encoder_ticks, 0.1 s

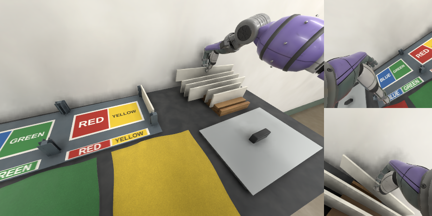R joints 127 67 -80 81 77 -54 16, 664 -412 92, 17 0 -99, 98 2 17, 0, tips 16 39 124, 20 55 125, 4 53 124, -13 51 121. L joints 126 78 -46 112 86 -99 30, 470 360 228, 0 0 -100, -100 0 0, 96, tips 15 12 123, 21 -106 124, 4 -106 125, -12 -107 122. Torso joints 245. Base. Head -20 41. Camera 212 -29 334, 71 -26 -66, -34 -94 0
3497,2813,1135,2973,2924,1433,2225,0,16,39,124,20,55,125,4,53,124,-13,51,121,3486,2938,1525,3318,3024,923,2392,96,15,12,123,21,-106,124,4,-106,125,-12,-107,122,245,0,0,2048,1820,2518

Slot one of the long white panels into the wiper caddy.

3502,2814,1138,2975,2925,1425,2225,0,16,59,115,20,43,121,4,49,122,-13,50,120,3486,2939,1525,3319,3024,923,2392,96,15,12,123,21,-106,124,4,-106,125,-12,-107,122,245,0,0,2048,1820,2518
